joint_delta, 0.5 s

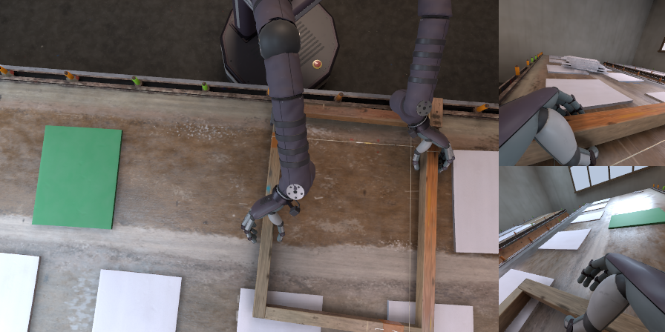R joints 21 50 -18 62 106 -42 -12, 672 -686 884, 63 -42 -65, -62 -77 -11, 61, tips 15 4 140, 21 80 141, 4 81 140, -13 79 136, -28 81 121. L joints -12 85 23 49 52 -43 -26, 845 -126 810, 59 -45 -67, -71 -68 -17, 52, tips 15 -9 139, 21 -75 141, 5 -76 140, -13 -76 136, -27 -79 121. Torso joints 518. Camera 605 -678 2051, -12 8 -99, 64 77 -1

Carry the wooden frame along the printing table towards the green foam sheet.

R532593506414500515510482t500509499i500492499m500494499r500497500l500497500 L503533541406587524373499t500499500i500500500m499501500r500501500l500501500
